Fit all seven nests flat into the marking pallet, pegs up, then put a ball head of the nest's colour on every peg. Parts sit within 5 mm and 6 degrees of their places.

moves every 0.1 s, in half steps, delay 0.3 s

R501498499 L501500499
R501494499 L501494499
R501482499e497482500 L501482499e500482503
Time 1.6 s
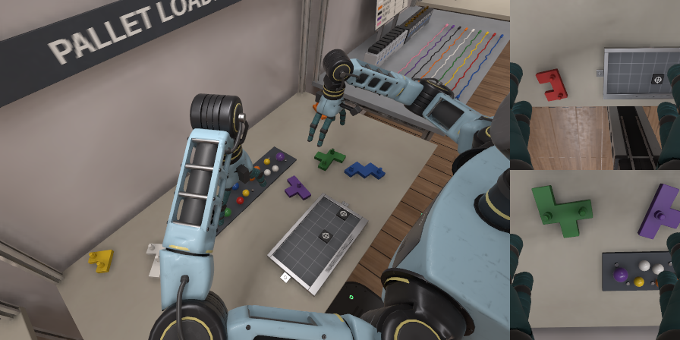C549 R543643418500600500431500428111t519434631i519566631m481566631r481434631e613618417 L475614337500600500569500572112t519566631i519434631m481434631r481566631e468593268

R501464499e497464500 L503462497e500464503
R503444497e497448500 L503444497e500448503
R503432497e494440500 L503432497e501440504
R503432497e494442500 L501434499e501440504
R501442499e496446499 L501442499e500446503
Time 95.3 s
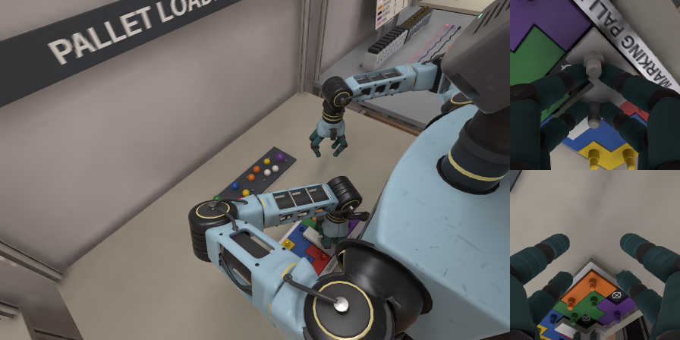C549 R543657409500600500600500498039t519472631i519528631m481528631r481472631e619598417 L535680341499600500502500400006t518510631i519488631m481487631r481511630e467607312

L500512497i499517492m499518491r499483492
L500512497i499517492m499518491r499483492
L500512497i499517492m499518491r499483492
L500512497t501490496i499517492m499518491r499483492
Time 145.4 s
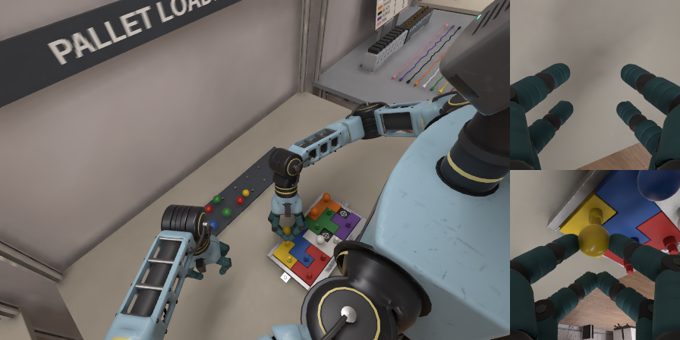C549 R505672338500591458600500501019t519481630i519517631m481507630r481496629e569625402 L454657314500600500598500520040t518528631i519472631m481472631r481528631e452588239

hold
hold
R501500501
hold
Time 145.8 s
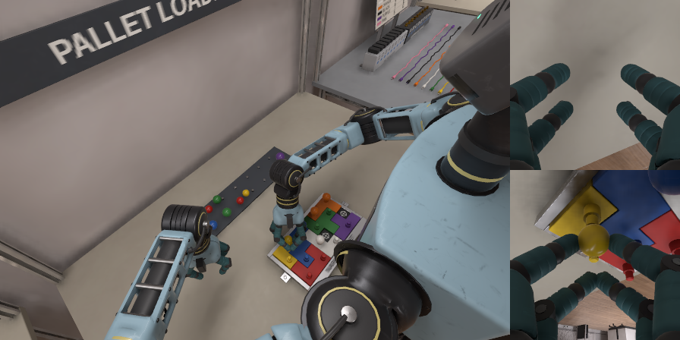C549 R505676336501591458600500502019t519481630i519517631m481507630r481496629e569626401 L454657314500600500598500520040t518528631i519472631m481472631r481528631e452588239

hold
R501500501
R500500503
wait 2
R501502501
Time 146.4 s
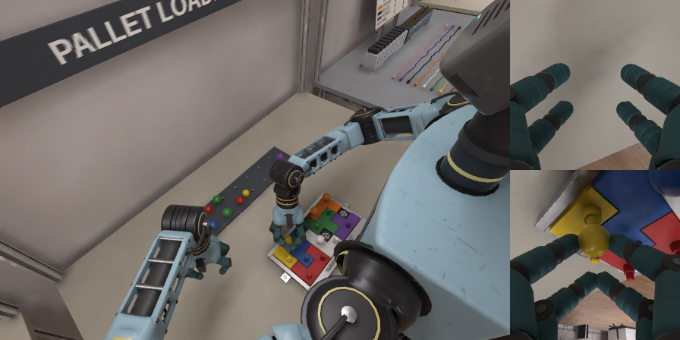C549 R505676336501591458600500502019t519481630i519517631m481507630r481496629e569626401 L454657314500600500598500520040t518528631i519472631m481472631r481528631e452588239

R501506501
R503510500
R504510501
R503512500
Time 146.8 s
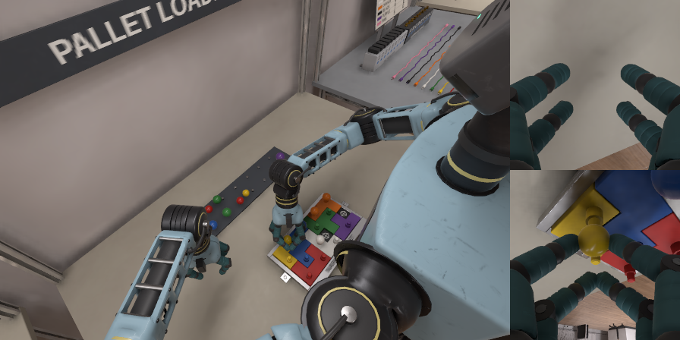C549 R505676337501591458600500502019t519481630i519517631m481507630r481496629e569626401 L454657314500600500598500520040t518528631i519472631m481472631r481528631e452588239

R503512500
R503512500
R503510500
hold
